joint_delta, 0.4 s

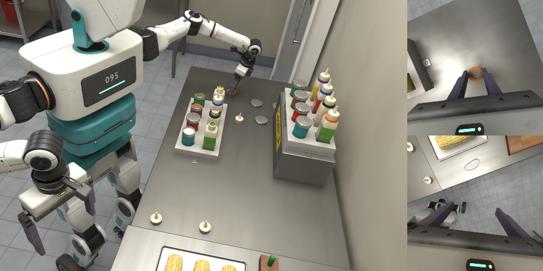R joints 108 76 -89 119 -77 103 -135, 360 -344 1057, 0 0 -100, 0 -100 0, 128. L joints 102 100 -117 67 -91 88 -19, 183 709 866, -25 -6 -97, -23 97 0, 43. Torso joints 388. Base. Camera 828 -559 1780, -39 64 -66, 80 59 11

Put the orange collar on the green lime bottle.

R499500500500499499500500 L537510625611453660595490 B500500500
